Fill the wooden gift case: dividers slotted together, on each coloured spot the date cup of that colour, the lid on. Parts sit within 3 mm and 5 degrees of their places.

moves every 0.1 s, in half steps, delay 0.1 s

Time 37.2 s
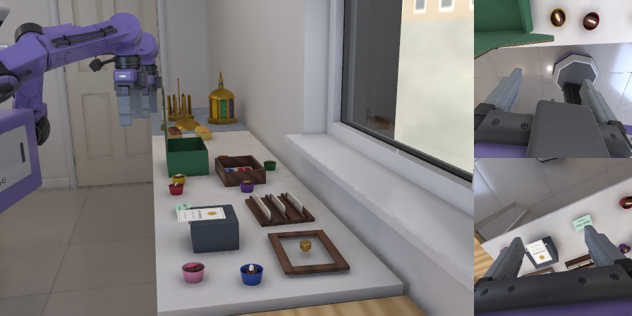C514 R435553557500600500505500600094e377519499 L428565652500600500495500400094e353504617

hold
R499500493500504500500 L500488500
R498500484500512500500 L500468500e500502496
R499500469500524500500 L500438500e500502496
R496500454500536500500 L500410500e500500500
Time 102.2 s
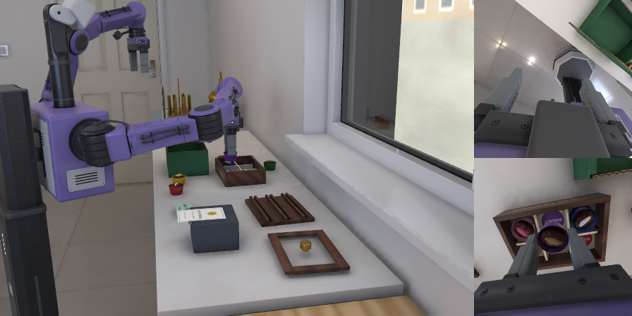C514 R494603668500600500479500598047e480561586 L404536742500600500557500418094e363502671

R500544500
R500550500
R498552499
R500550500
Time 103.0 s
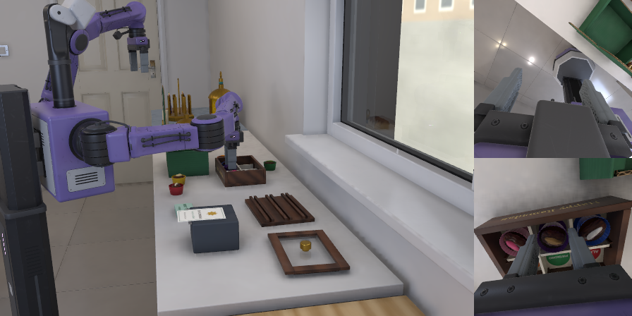C514 R494616668500600500479500598047e481567585 L404536742500600500557500418094e363502671

hold
R500496500
R500480500
R497458497
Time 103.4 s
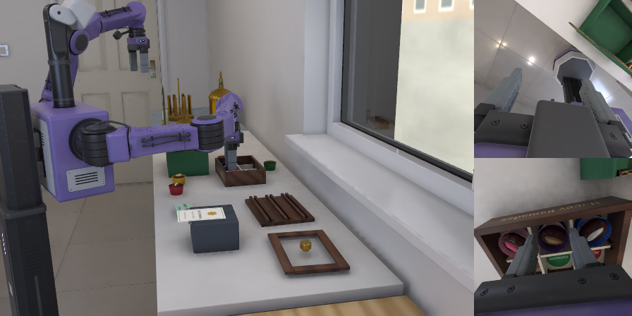C514 R494616668500600500479500598050e481568585 L404536742500600500557500418094e363502671

R492442479500506500500
R484436453500512500500
R473448424500524500500
R466466401499536502505e509504401
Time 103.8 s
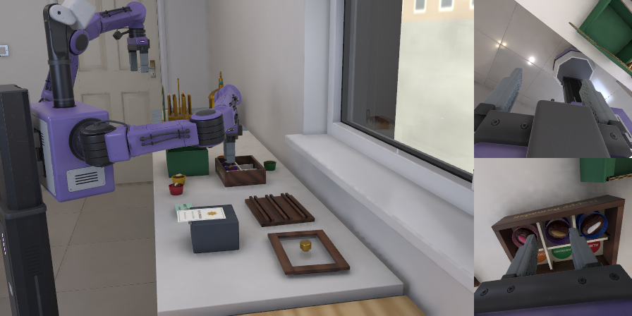C514 R493608664500600500482500598050e481564583 L404536742500600500557500418094e363502671

R456482384499546502500
R442494375499552502500
R425498379499552502500
R405500389497552501500
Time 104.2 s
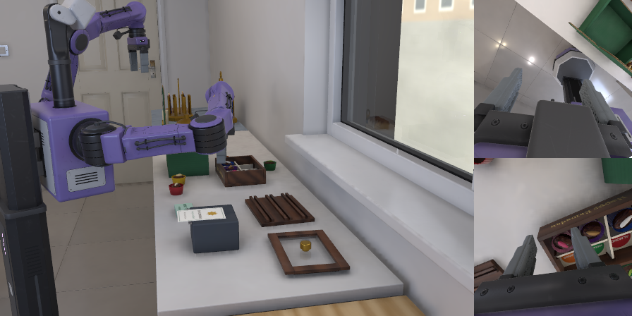C514 R486605647500600501506499600055e482565567 L404536742500600500557500418094e363502671

R386500407497550501500
R372504423497548501500
R366512437499548502500e491530461
R371524451499546502500
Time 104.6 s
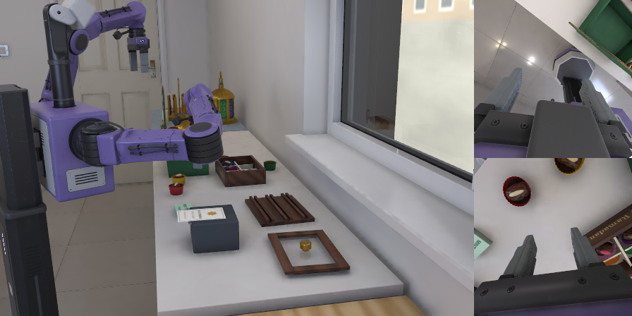C514 R469605633500600501532499595055e480567552 L404536742500600500557500418094e363502671

R397538465499542502500
R429548477499534502500
R460538486
R481524494
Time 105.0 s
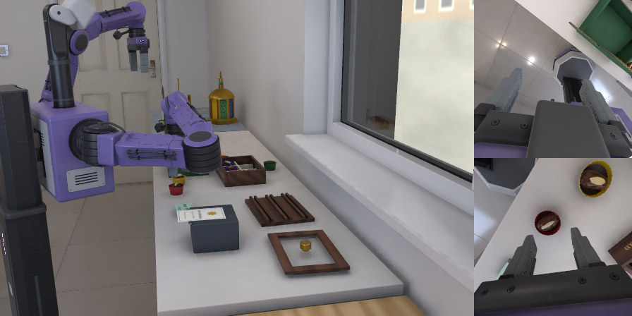C514 R453610627500600500552500586055e480572549 L404536742500600500557500418094e363502671

hold
hold
hold
hold
R500512500
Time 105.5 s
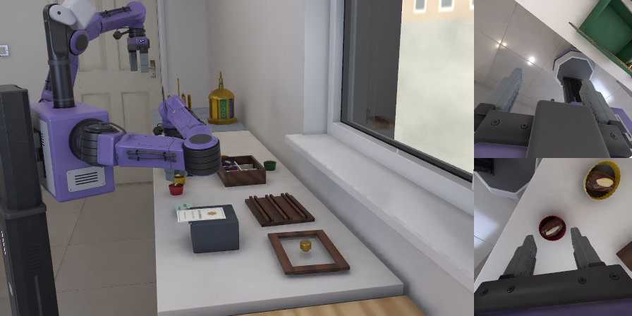C514 R452612626500600500554500584055e480574549 L404536742500600500557500418094e363502671

R500524500
R500536500
R500538500
R500532500
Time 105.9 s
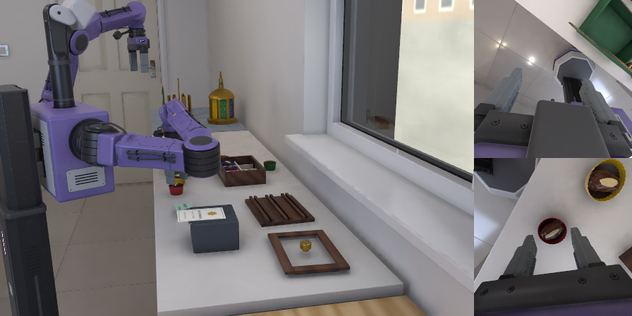C514 R452616626499600500554500584055e479575548 L404536742500600500557500418094e363502671

R500522500
hold
hold
hold
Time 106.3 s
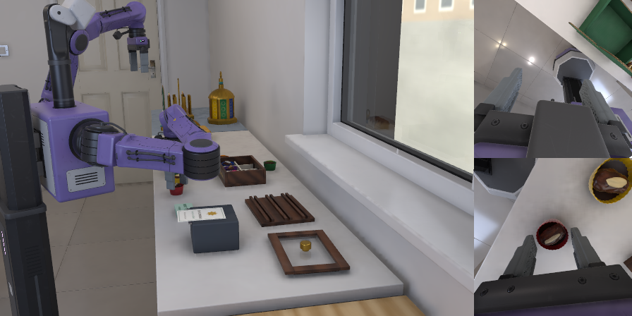C514 R452619626500600500554500584055e479577548 L404536742500600500557500418094e363502671

R500500500500502500497
R500500500500502500496
R500500500500500500497
hold
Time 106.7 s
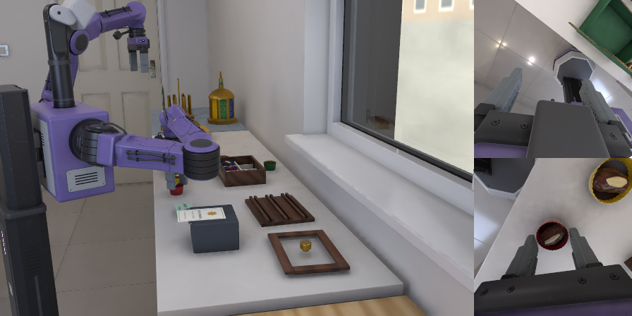C514 R452620626500600500554500584049e479577548 L404536742500600500557500418094e363502671

R500500500500500500497
hold
R500496500
R500478500
R500452500
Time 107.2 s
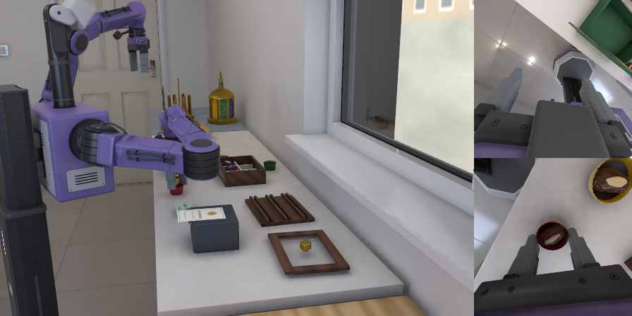C514 R452620626499600500554500584047e479577548 L404536742500600500557500418094e363502671

R503418503
R507392510498502499500e509452524
R515386520498510499500e511452534
R522396530500522500500
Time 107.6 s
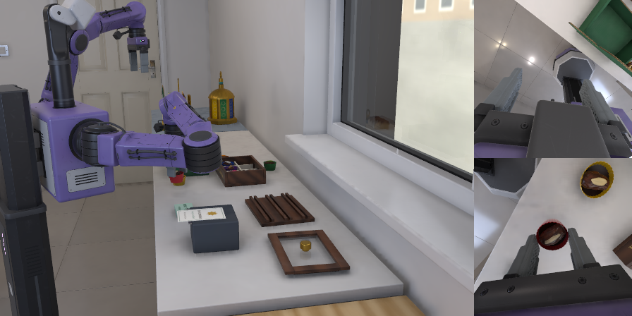C514 R453607627500600500555500584047e480572549 L404536741500600500557500418094e363502671

R531424538500536500500
R535450544500546500500
R540474549500552500500
R541490551500552500500
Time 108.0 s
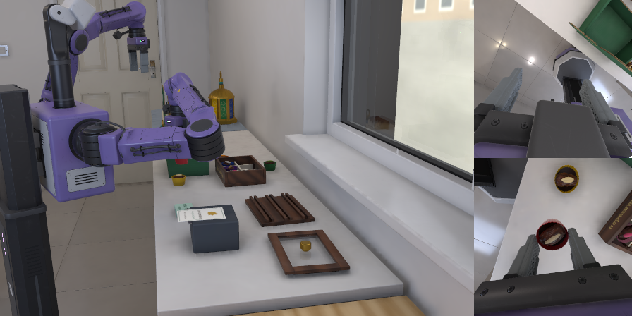C514 R457595633500600500570500572047e481566556 L404536742500600500557500418094e363502671

R540502549500552500500
R537514545500552500500
R532530536500544500500
R525542531501534498500
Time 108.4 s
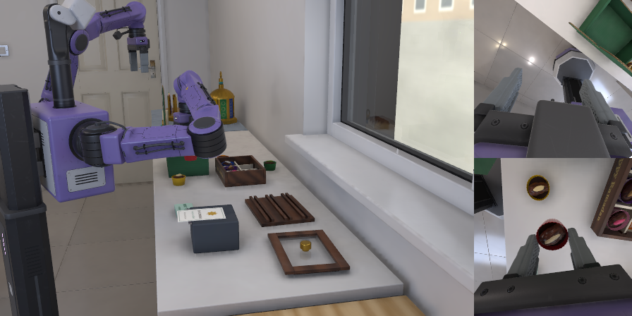C514 R463595641499600500587501549047e482566562 L404536742500600500557500418094e363502671

R517536521501520498500
R508524510
hold
hold
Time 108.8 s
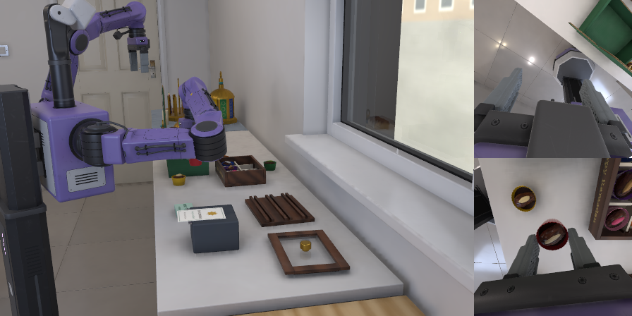C514 R466601644500600500592500539047e483569565 L404536742500600500557500418094e363502671

hold
hold
B504500499
B517500498
B533500496
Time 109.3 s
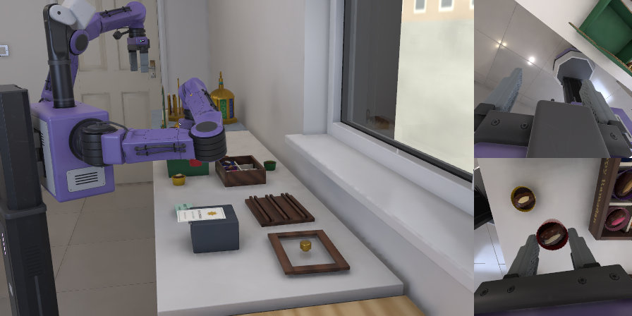C514 R466601644500600500592500539047e483569565 L404536742500600500557500418094e364502671

B545500494
B548500492
B543500493
B530500495
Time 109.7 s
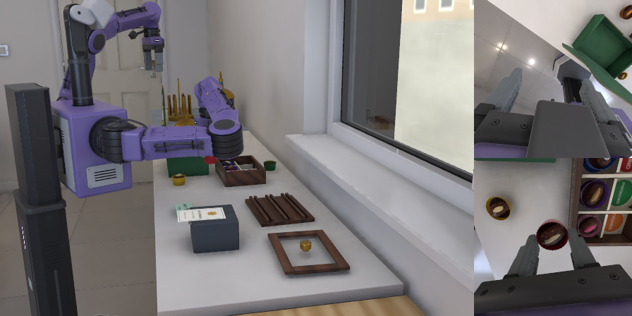C514 R478601651500600500593500538047e496569572 L417536749500600500556500417094e378502681

B513500498
hold
hold
hold
